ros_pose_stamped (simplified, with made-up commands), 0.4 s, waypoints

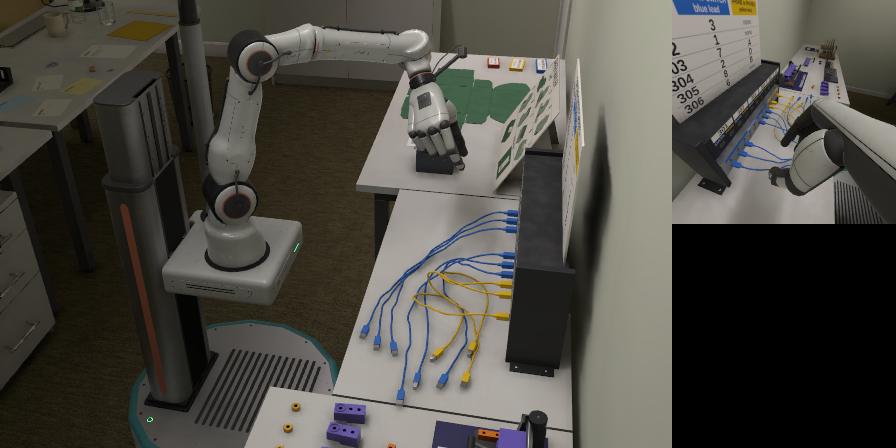R 608 169 234, 49 1 -87, 1 -100 0, 27, tips 21 33 176, 21 100 178, 9 62 105, -14 57 93, -31 55 85. Base. Camera 745 -1514 1144, -22 81 -55, 97 24 -3
pose: {position: {x: 0.6081, y: 0.1690, z: 0.2337}, orientation: {x: -0.968, y: -0.004, z: -0.253, w: 0.004}}
gripper: {position: 0.0265}
thumb: {thumb_x: 0.0211, thumb_y: 0.0330, thumb_z: 0.1764}
index: {index_x: 0.0214, index_y: 0.1000, index_z: 0.1778}
middle: {middle_x: 0.0092, middle_y: 0.0616, middle_z: 0.1051}
ring: {ring_x: -0.0142, ring_y: 0.0570, ring_z: 0.0934}
little: {little_x: -0.0307, little_y: 0.0549, little_z: 0.0848}
base: {forward: 0.0000, left: 0.0000, turn_left: 0.000}

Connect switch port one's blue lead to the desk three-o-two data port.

pose: {position: {x: 0.5836, y: 0.1686, z: 0.2667}, orientation: {x: -0.968, y: -0.002, z: -0.249, w: 0.002}}
thumb: {thumb_x: 0.0213, thumb_y: 0.0329, thumb_z: 0.1764}
index: {index_x: 0.0212, index_y: 0.1001, index_z: 0.1778}
middle: {middle_x: 0.0091, middle_y: 0.0614, middle_z: 0.1051}
ring: {ring_x: -0.0142, ring_y: 0.0570, ring_z: 0.0935}
little: {little_x: -0.0304, little_y: 0.0550, little_z: 0.0848}
base: {forward: 0.0001, left: 0.0000, turn_left: 0.000}
